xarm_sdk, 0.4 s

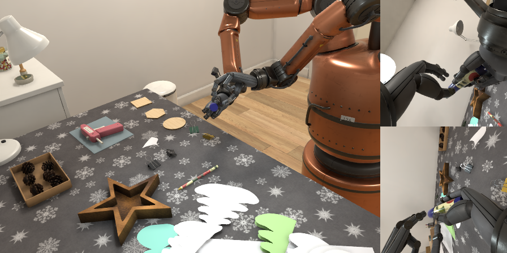R 605 -151 157, 54 70 46, 76 -18 -63, 17, tips 13 23 105, 20 51 105, 5 53 105, -8 37 47. L 586 -135 186, 85 -1 -53, -47 47 -75, 28, tips 12 -19 105, 20 -60 106, 5 -60 106, -9 -34 55. Camera 1171 568 642, -47 -71 -51, -80 60 -10
right.set_servo_cartesian([605.3, -150.7, 156.6, -53.8, -39.0, -62.5])
right.set_gripper_position(176)
right.move_thumb(12.8, 23.1, 104.5)
right.move_index(19.9, 51.4, 105.4)
right.move_middle(5.4, 53.5, 105.4)
right.move_ring(-8.4, 36.5, 47.2)
left.set_servo_cartesian([585.6, -134.8, 185.6, -125.5, 23.0, -106.0])
left.set_gripper_position(297)
left.move_thumb(12.3, -19.3, 104.7)
left.move_index(20.3, -60.0, 105.8)
left.move_middle(5.1, -60.2, 105.8)
left.move_ring(-8.6, -33.8, 55.0)

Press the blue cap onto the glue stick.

right.set_servo_cartesian([605.3, -150.6, 156.7, -53.8, -39.0, -62.5])
right.set_gripper_position(20)
right.move_thumb(13.6, 37.4, 100.6)
right.move_index(18.8, 45.1, 103.4)
right.move_middle(5.0, 44.6, 101.6)
right.move_ring(-8.4, 36.6, 47.2)
left.set_servo_cartesian([590.0, -128.9, 194.2, -136.7, 10.9, -112.7])
left.set_gripper_position(127)
left.move_thumb(12.4, -26.8, 104.7)
left.move_index(20.3, -49.6, 105.7)
left.move_middle(5.1, -50.7, 105.6)
left.move_ring(-8.6, -33.6, 55.0)
